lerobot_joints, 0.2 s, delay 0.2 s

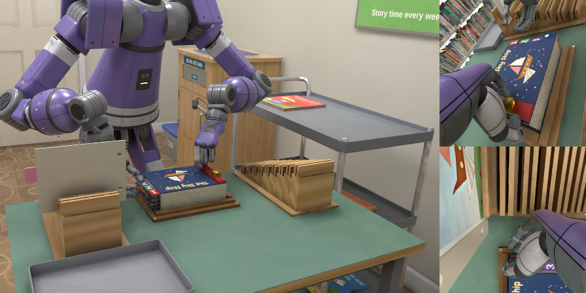R joints 7 40 6 126 50 -84 159, 392 -256 93, 66 57 -50, -38 -32 -87, 27, tips 15 26 124, 21 68 125, 4 68 125, -12 69 122. L joints 54 39 -66 125 35 -64 15, 346 5 70, -1 2 -100, -52 85 2, 18, tips 17 -23 106, 17 -69 107, 6 -44 67, -10 -41 58. Torso joints 456. Base. Camera 1275 -801 538, -70 65 -31, 67 74 4
{"right_j1.pos": 7.1, "right_j2.pos": 39.6, "right_j3.pos": 5.9, "right_j4.pos": 126.0, "right_j5.pos": 49.9, "right_j6.pos": -83.8, "right_j7.pos": 158.8, "right_grip.pos": 28, "right_thumb_x.pos": 15.3, "right_thumb_y.pos": 25.7, "right_thumb_z.pos": 124.5, "right_index_x.pos": 20.9, "right_index_y.pos": 68.0, "right_index_z.pos": 125.3, "right_middle_x.pos": 4.1, "right_middle_y.pos": 68.0, "right_middle_z.pos": 125.3, "right_ring_x.pos": -12.4, "right_ring_y.pos": 69.0, "right_ring_z.pos": 121.7, "left_j1.pos": 53.8, "left_j2.pos": 38.8, "left_j3.pos": -66.1, "left_j4.pos": 124.8, "left_j5.pos": 34.8, "left_j6.pos": -63.7, "left_j7.pos": 15.1, "left_grip.pos": 19, "left_thumb_x.pos": 17.0, "left_thumb_y.pos": -23.0, "left_thumb_z.pos": 106.3, "left_index_x.pos": 17.0, "left_index_y.pos": -69.4, "left_index_z.pos": 107.3, "left_middle_x.pos": 6.4, "left_middle_y.pos": -43.5, "left_middle_z.pos": 66.8, "left_ring_x.pos": -10.2, "left_ring_y.pos": -41.4, "left_ring_z.pos": 58.4, "t1.pos": 456.3, "forward.pos": 0.0, "left.pos": 0.0, "turn_left.pos": 0.0}

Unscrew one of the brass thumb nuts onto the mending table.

{"right_j1.pos": 7.1, "right_j2.pos": 39.6, "right_j3.pos": 5.9, "right_j4.pos": 126.0, "right_j5.pos": 50.0, "right_j6.pos": -83.8, "right_j7.pos": 158.7, "right_grip.pos": 29, "right_thumb_x.pos": 15.2, "right_thumb_y.pos": 25.6, "right_thumb_z.pos": 124.5, "right_index_x.pos": 20.9, "right_index_y.pos": 68.7, "right_index_z.pos": 124.9, "right_middle_x.pos": 4.1, "right_middle_y.pos": 68.2, "right_middle_z.pos": 125.4, "right_ring_x.pos": -12.4, "right_ring_y.pos": 68.9, "right_ring_z.pos": 121.7, "left_j1.pos": 72.0, "left_j2.pos": 34.9, "left_j3.pos": -75.6, "left_j4.pos": 105.8, "left_j5.pos": 83.9, "left_j6.pos": -64.3, "left_j7.pos": -51.4, "left_grip.pos": 19, "left_thumb_x.pos": 16.7, "left_thumb_y.pos": -24.0, "left_thumb_z.pos": 106.4, "left_index_x.pos": 16.8, "left_index_y.pos": -69.6, "left_index_z.pos": 107.3, "left_middle_x.pos": 6.3, "left_middle_y.pos": -43.5, "left_middle_z.pos": 73.3, "left_ring_x.pos": -10.2, "left_ring_y.pos": -40.0, "left_ring_z.pos": 64.8, "t1.pos": 456.3, "forward.pos": 0.1, "left.pos": 0.1, "turn_left.pos": 0.0}
